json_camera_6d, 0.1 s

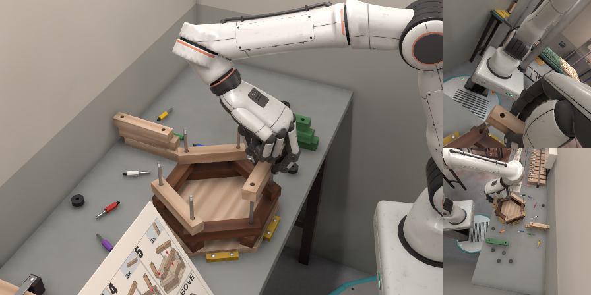R 99 28 1174, 4 80 60, 91 21 -35, 23, tips 22 43 176, 33 88 178, 9 88 178, -14 60 80, -31 60 72. Base. Camera 969, 0 -76 -65
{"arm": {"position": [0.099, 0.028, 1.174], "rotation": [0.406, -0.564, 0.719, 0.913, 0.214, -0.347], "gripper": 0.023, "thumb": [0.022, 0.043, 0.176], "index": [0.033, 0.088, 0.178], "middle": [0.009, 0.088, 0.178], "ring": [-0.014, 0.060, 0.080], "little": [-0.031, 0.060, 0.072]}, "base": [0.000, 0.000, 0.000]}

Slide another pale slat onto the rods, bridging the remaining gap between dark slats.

{"arm": {"position": [0.098, 0.032, 1.177], "rotation": [0.405, -0.563, 0.720, 0.913, 0.215, -0.346], "gripper": 0.008, "thumb": [0.026, 0.079, 0.162], "index": [0.030, 0.068, 0.171], "middle": [0.008, 0.069, 0.170], "ring": [-0.014, 0.061, 0.079], "little": [-0.031, 0.059, 0.072]}, "base": [0.000, 0.000, 0.000]}
